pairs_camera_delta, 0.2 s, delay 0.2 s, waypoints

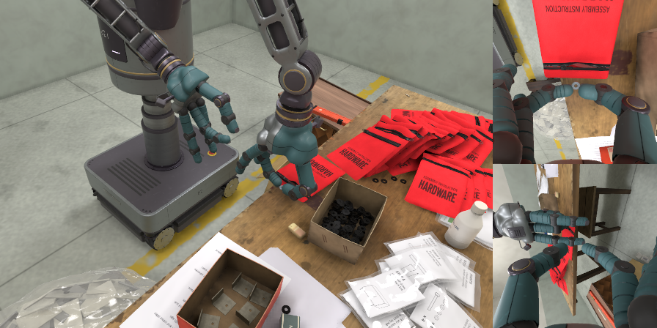R -58 -97 1037, 67 74 -9, -41 46 78, 29, tips 0 -30 232, 37 164 207, 0 28 235, -37 164 206. L 96 66 970, -5 75 66, 66 52 -54, 9, tips 0 22 208, 37 -132 229, 0 -16 210, -37 -132 228. Camera 691, 5 -76 -65

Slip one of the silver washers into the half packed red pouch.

R: position x=+0 y=+0 z=+0 rotation rx=-0.2 ry=-0.1 rz=+0.0 grip=+1 thumb thumb_x=+0 thumb_y=+0 thumb_z=+0 middle middle_x=+0 middle_y=+0 middle_z=-1 | L: position x=+24 y=-15 z=+5 rotation rx=-16.0 ry=-12.7 rz=+13.8 grip=-9 thumb thumb_x=+0 thumb_y=-3 thumb_z=-1 index index_x=+0 index_y=+0 index_z=+0 middle middle_x=+0 middle_y=+3 middle_z=-1 ring ring_x=+0 ring_y=+0 ring_z=+0
